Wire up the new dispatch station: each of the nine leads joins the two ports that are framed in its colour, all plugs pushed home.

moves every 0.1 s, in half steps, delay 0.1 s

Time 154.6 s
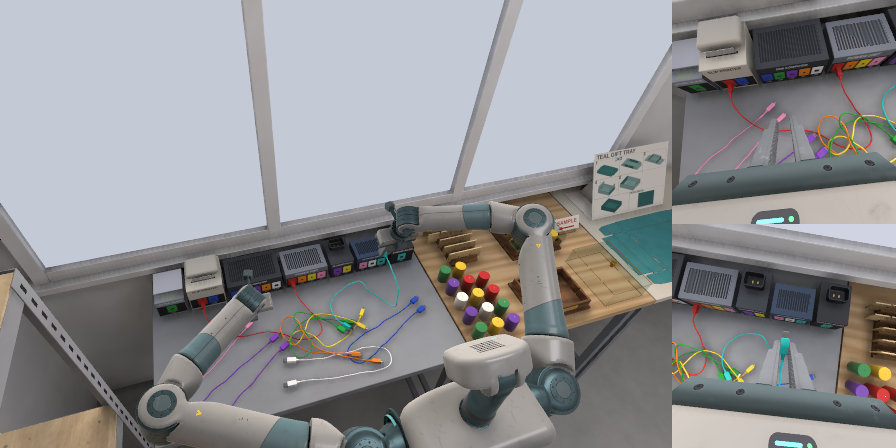C545 R553786505487593533595502531015e644707465 L439799453486588546595500530022e417732344

R540634541e504576523
R525628547502502498500
R510616548
R499592542
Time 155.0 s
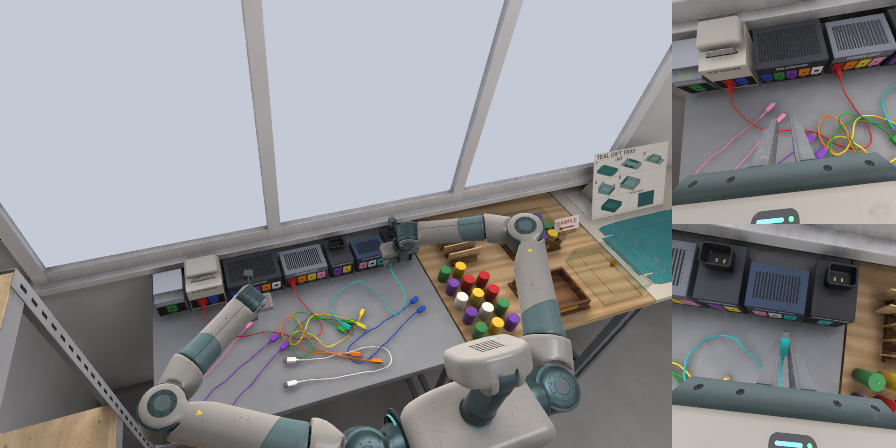C545 R560813515490594533596500529015e644724470 L440799453486588546595500530022e417732344

R496564534
R497538520
R498520512
hold
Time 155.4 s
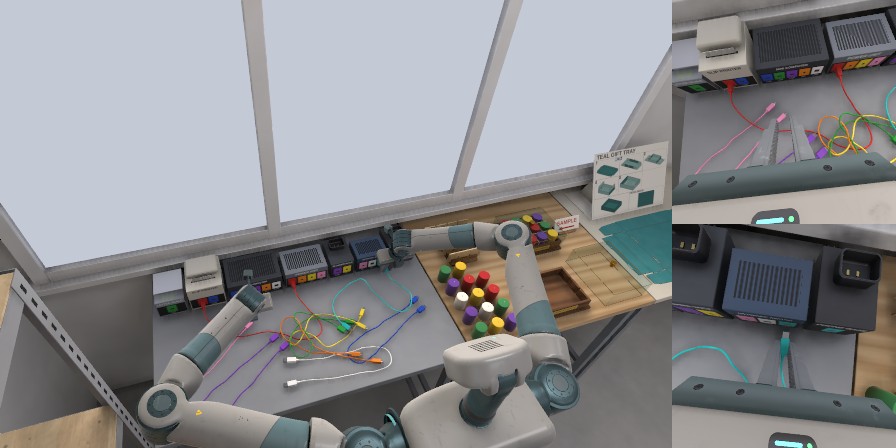C545 R559824520490594533596500529015e641730471 L439799453486588546595500530022e417732344

R502502500
hold
R502498498
hold
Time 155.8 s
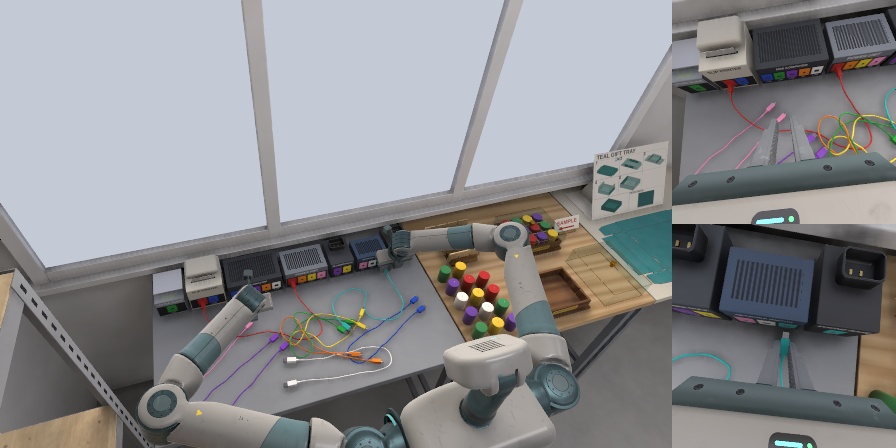C545 R559826521490594534596500529015e640731471 L440799453486588546595500530022e417732344

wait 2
R501498504502498502500
R500498510
R500498514
R497498516
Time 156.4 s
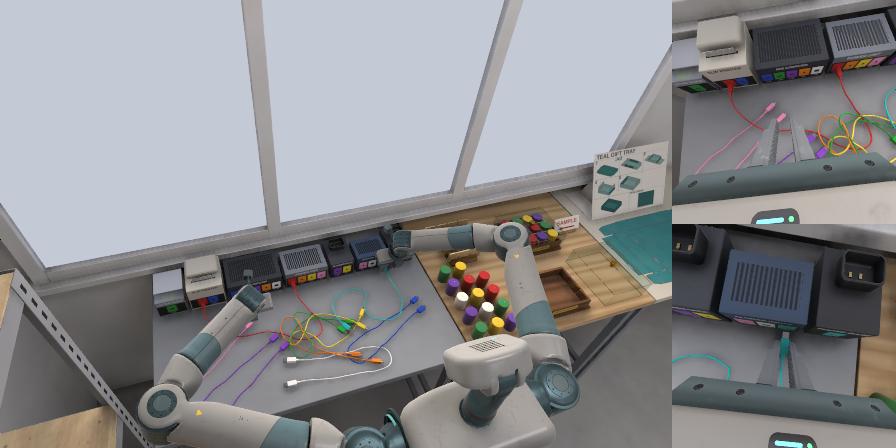C545 R558826522489593534596500530015e641732471 L440799453486588546595500530022e417732344

R494498521
R493498527
R493496527
R494496525
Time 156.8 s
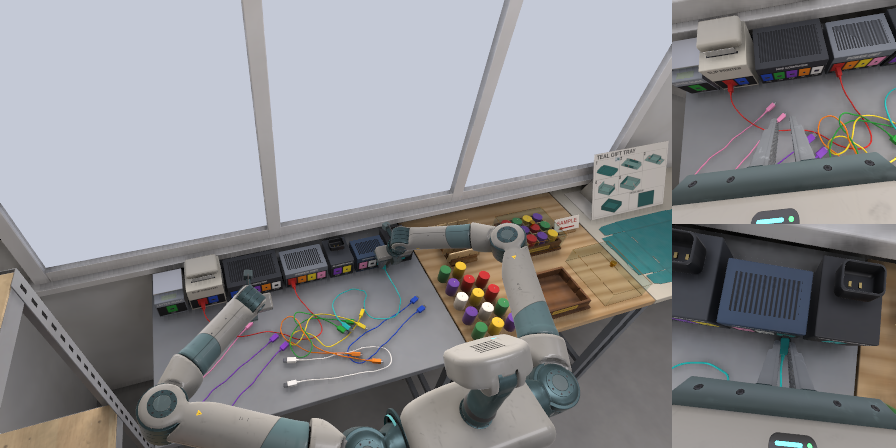C545 R557826526489594533596500530015e639733472 L440799453486588546595500530022e417732344

R496498524
R496498522
hold
hold
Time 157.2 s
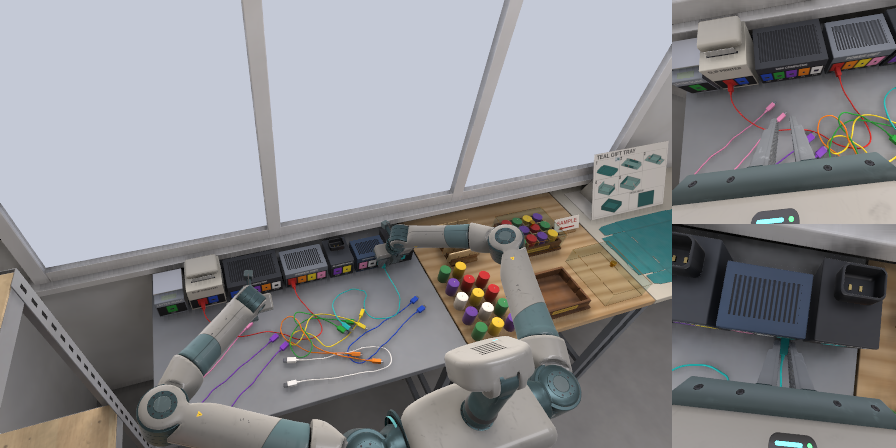C545 R557826527490594532596500530015e637734472 L440799452486588546595500530022e417732344

R500498514
R501498504
R502498500
R503498496
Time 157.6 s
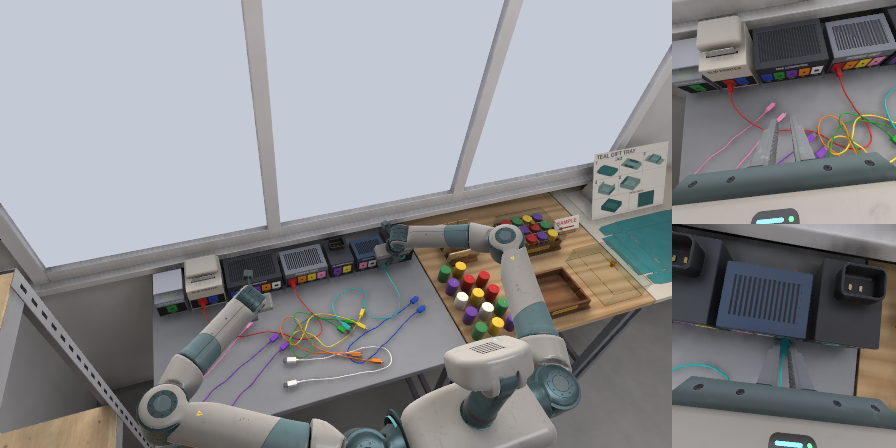C545 R557826527490594533596500530015e637734472 L440799453486588546595500530022e417732344

hold
hold
hold
R502496498502500500510
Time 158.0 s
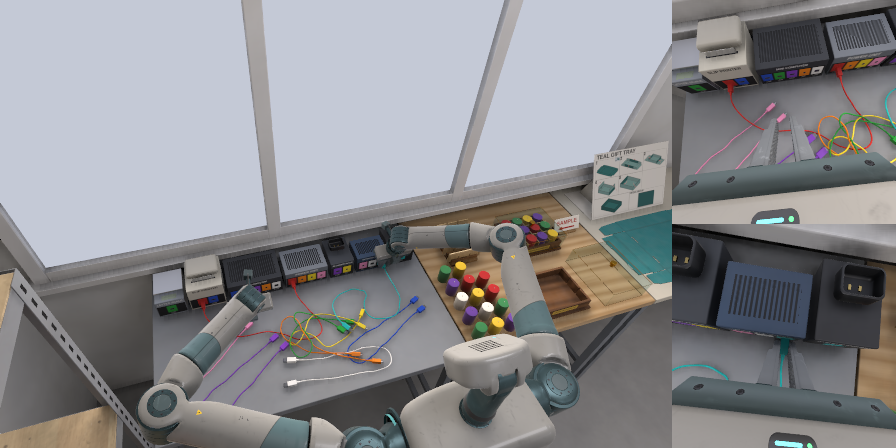C545 R557826527489593534596500530015e638733472 L439799453486588546595500530022e417732344

hold
hold
R502498498
R503490496 L510498502500500500494
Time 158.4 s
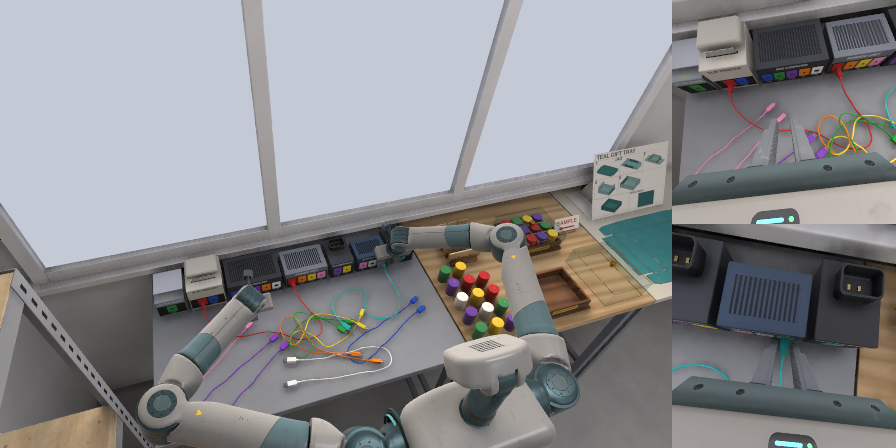C545 R557825526489593535596500530025e638733472 L440799453486588546595500530022e417732344

R503474492 L523500506496500499500
R508446479e511464494 L549504512492502499500
R511414461e520442489 L580508521487502496500
R515402436e533430483 L605512528481500495500
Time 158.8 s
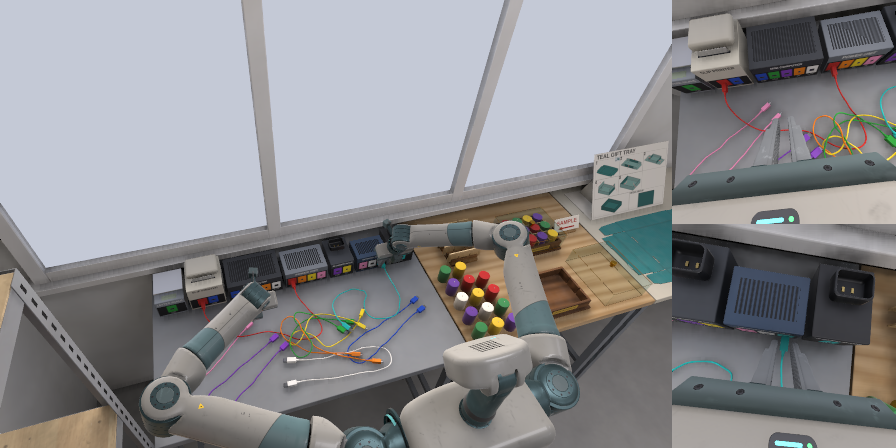C545 R558820524489593535596500530025e640730471 L445800455487589543595500530016e417731347

R518410406e542432481 L622512535477500494500
R521430384e544438479 L628514535475500494500
R521444374498500500500e538446480 L630514538477502492500
R519458386e527456482 L630514536477502492500
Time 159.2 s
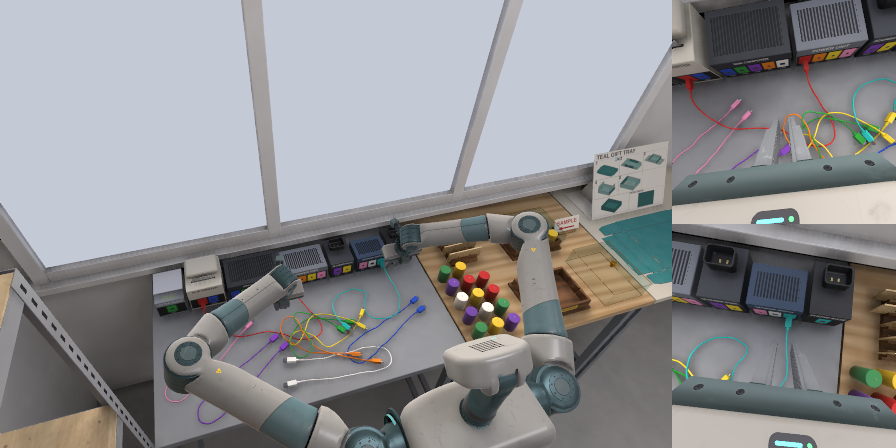C545 R561803505489593535595500530025e649714467 L469803462491596528596500529016e427725374

R514470413 L630516536477502492500
R509482447 L628522535477502492500
R506492475 L626530537477502492500e590510616
R504498490 L614548531477500494500e590520606
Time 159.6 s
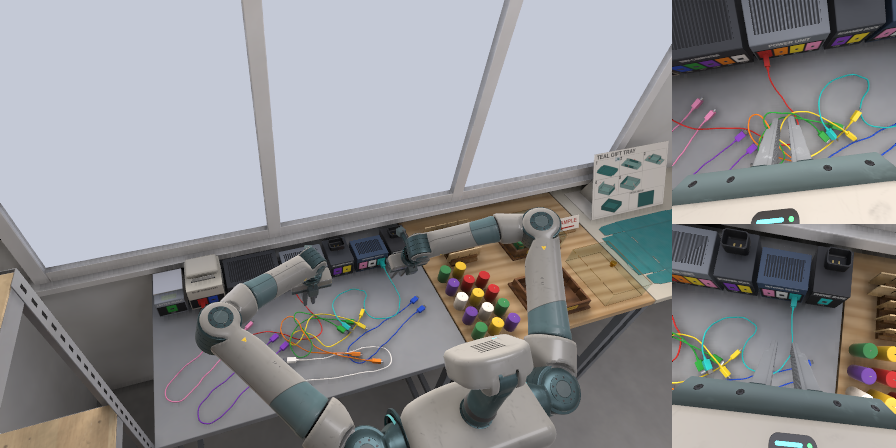C545 R563799493489593535596500530025e651710465 L492808470496599513596500528016e441725396

L597566526477500494500
L570570518483500495500
L545556512488502496500
L524534504
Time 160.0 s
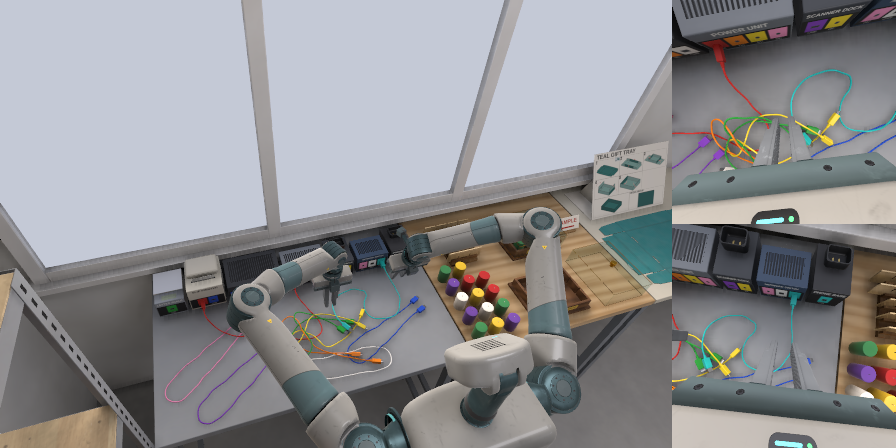C545 R563799493489593534596500529025e652710465 L506818474499600502596501528016e452730408

hold
hold
hold
hold
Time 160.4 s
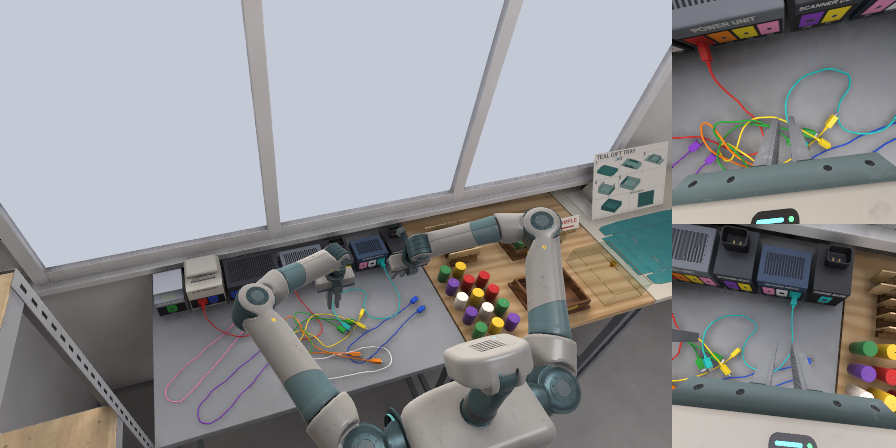C545 R563799493489593534596500530025e652710465 L508821474500600500596500528016e455733411

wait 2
R499498496
L498498498
hold
R498498498
hold
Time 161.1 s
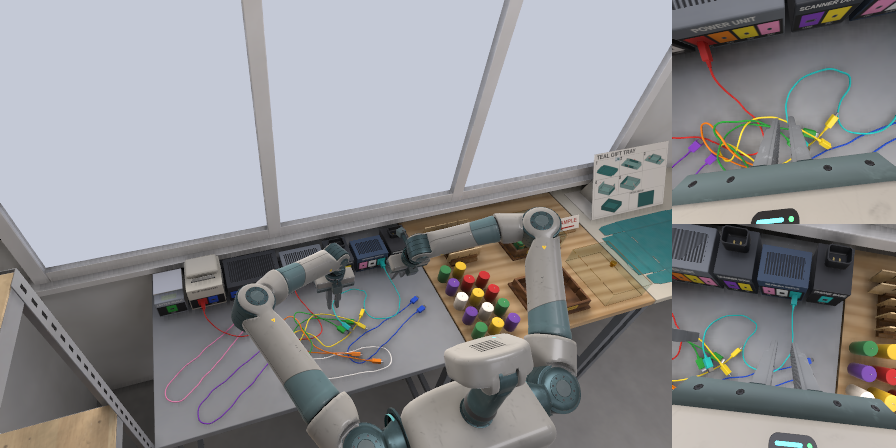C545 R563799493489593534596500529025e651710465 L507821474500600501596500528016e454733411

hold
hold
L503508496500498500500
L507520497500496500500
L511536496498494498500
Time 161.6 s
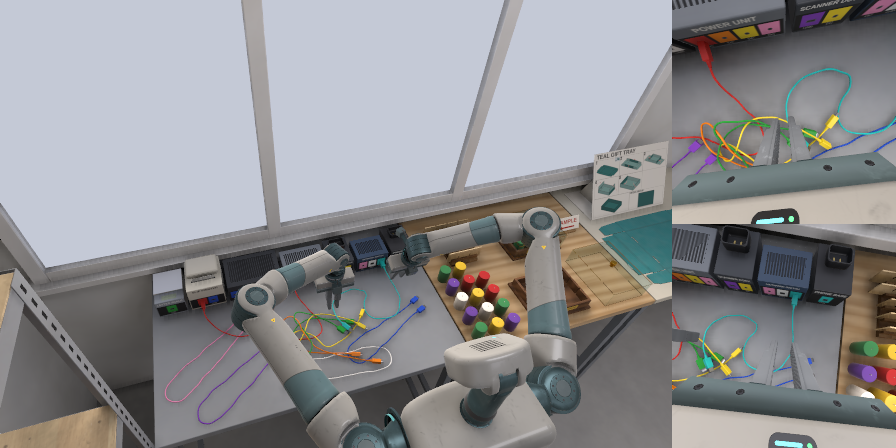C545 R563799493489593534596500530025e651710465 L507822474500600501596500528016e454733411

L511546496498492498500
L507544497
L503536496
L500522498
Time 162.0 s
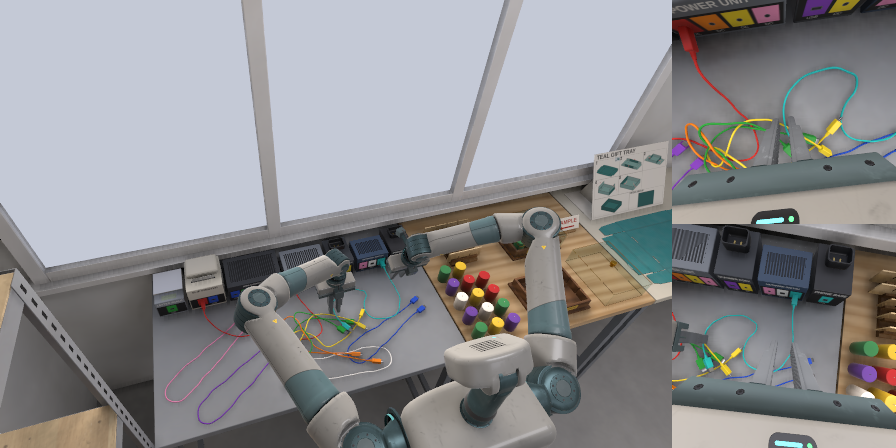C545 R563799493489593534596500530025e651710465 L509830474501600499595500532016e455738412

L500512498
hold
hold
L500500498502500500484
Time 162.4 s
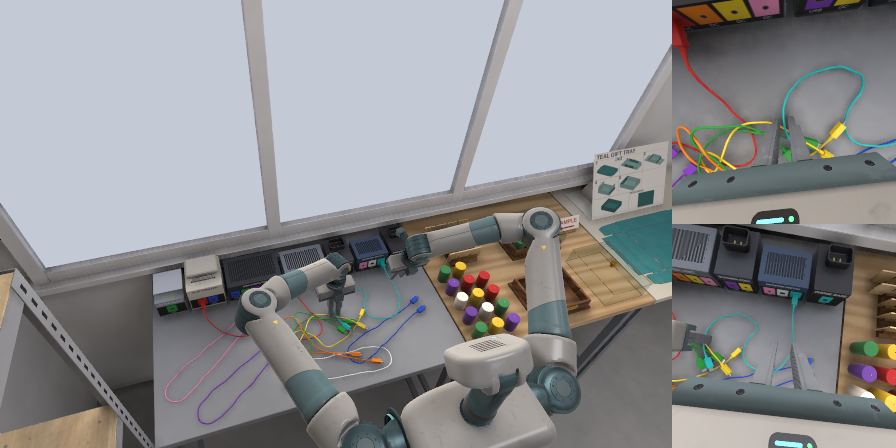C545 R563799493489593534596500530025e651710465 L509833474501600499595500532016e455740412

hold
L500498498
hold
hold
hold
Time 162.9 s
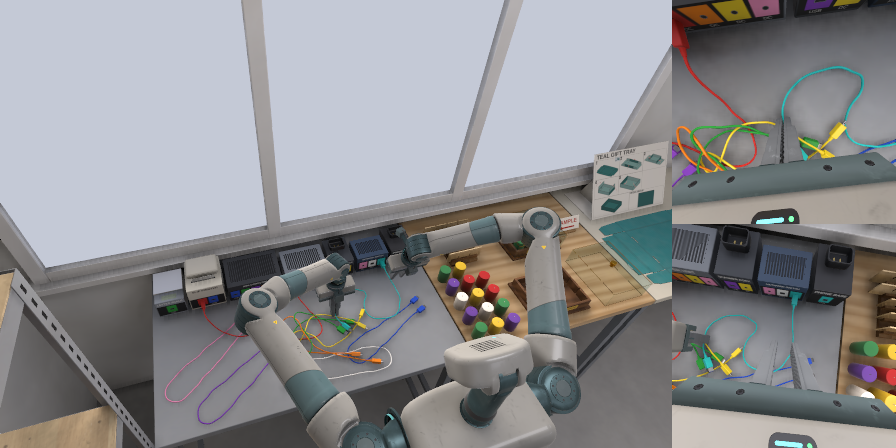C545 R563799493489593534596500530025e651710465 L509833474501600500595499532002e455740412

L500488498
L500476500
L497456504
L494444513500496500500
L482450534500470500500e515476509
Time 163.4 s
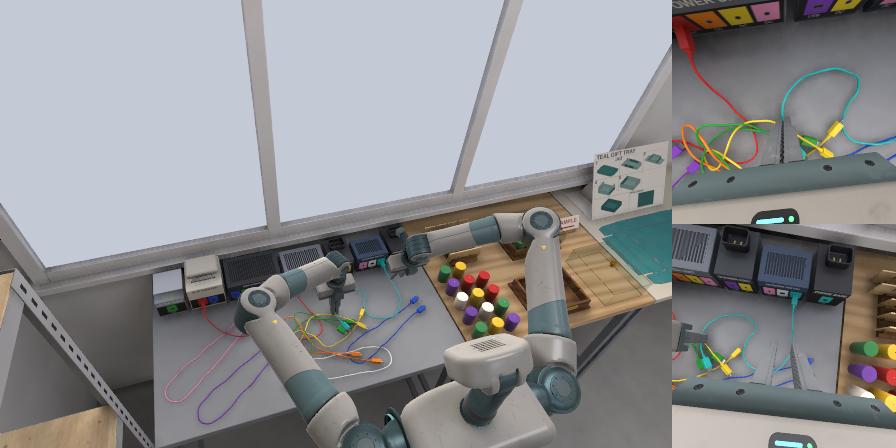C545 R563799493489593534596500530025e651710465 L509829474500600500595499532002e455738412

L471470554498442500500e527486519
L465494565500424500500e531504523
L466508567500418500500e534514526
L474532548502418502500e530528525
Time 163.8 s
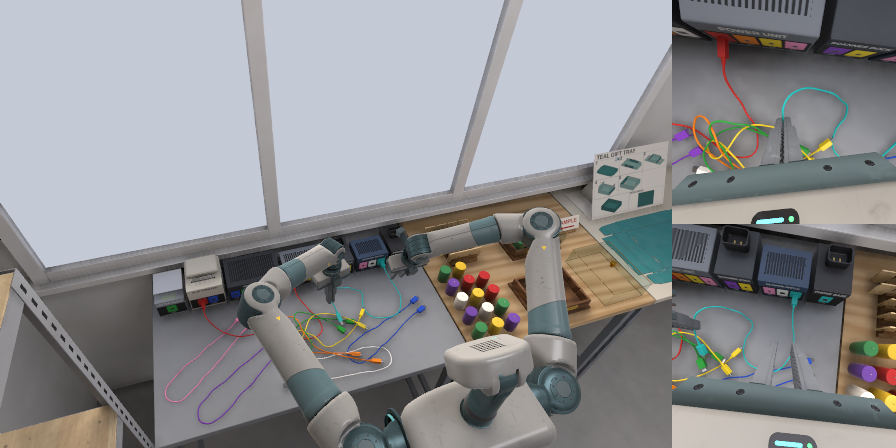C545 R563799493489593534596500530025e651710465 L504824484501600499578500563002e460735415

L485550528502422502500e523532518
L494552509502440502500
L498536502502458500526
L500518498502478500500
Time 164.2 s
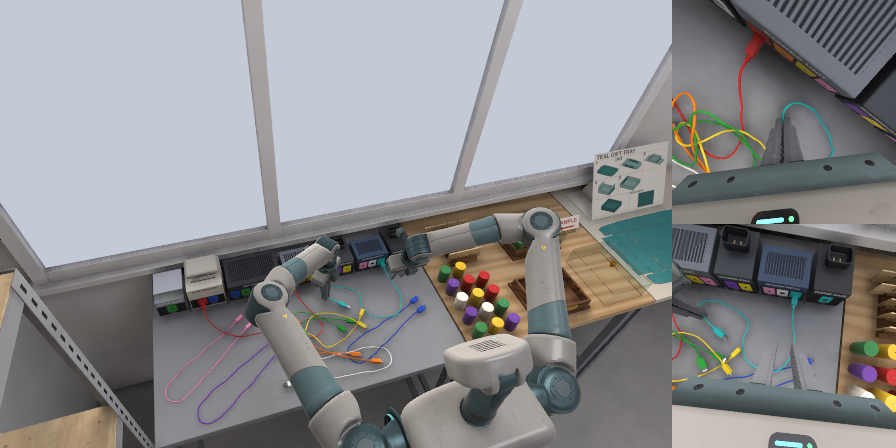C545 R563799493489593534596500530025e651710465 L501831490500600500545500589002e462739417

R500498498 L500508498
L500502498500498500500
L500498498
L503488494
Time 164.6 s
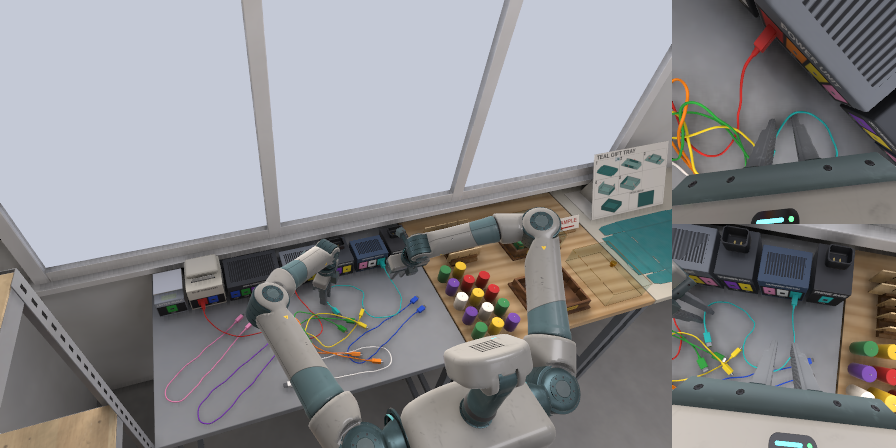C545 R563799493489593534596500530025e651710465 L501834490500600500536500593028e462740418

L504474490
L507452483
L512434476
L515420468
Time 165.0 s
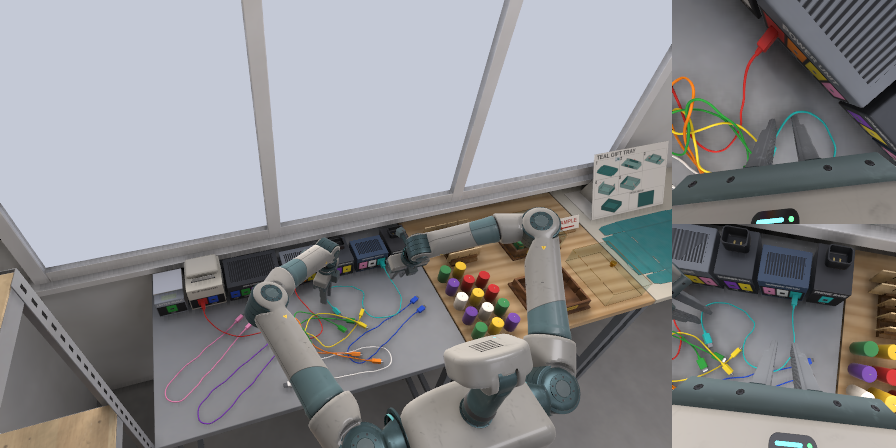C545 R563799493489593534596500530025e651710465 L501830489500600500536500593028e461738417

L518416463
L519416461
L518424463
L515442470
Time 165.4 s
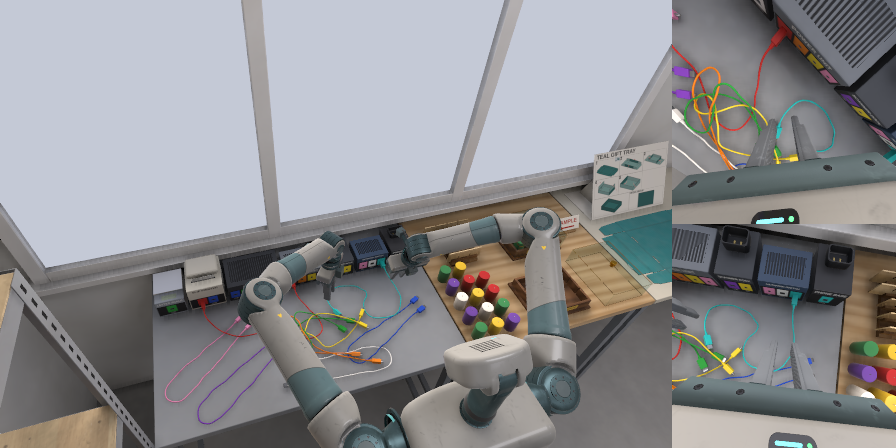C545 R563799493489593534596500530025e651710465 L505815483500600500536500593028e458729413

L512460480
L506478489
hold
hold
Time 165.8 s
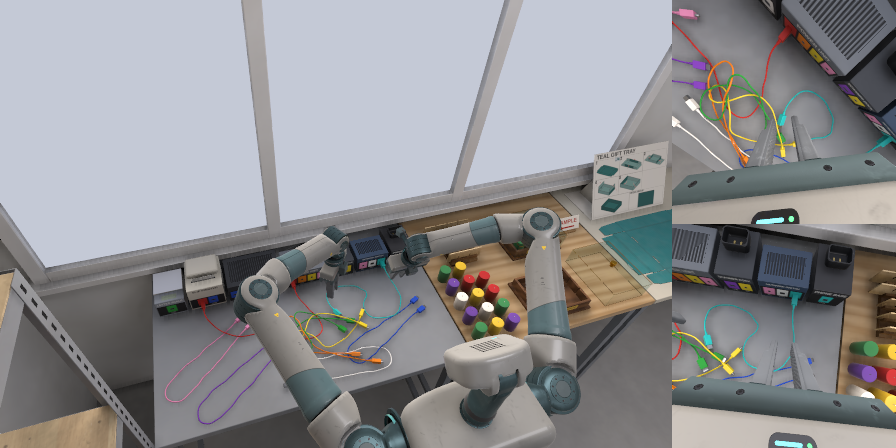C545 R563799493489593534596500530025e651710465 L507807479500600500536500593028e457724411

hold
R504486487 L500500498500490500500
R509468473 L500502498500476502500
R516440452 L500506498497454504500e516492511
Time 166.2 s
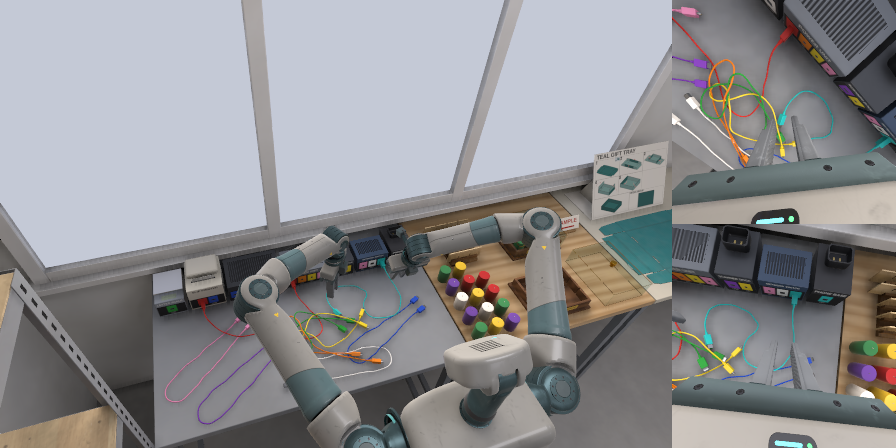C545 R563798492489593534596500529025e651710465 L507807479500600500533500594028e457724411

R521416433 L500510498495436503500
R528398417 L500514498495420503500
R529394410e533432459 L499516496493414505500
R529394410e530430454 L496516497493410505500
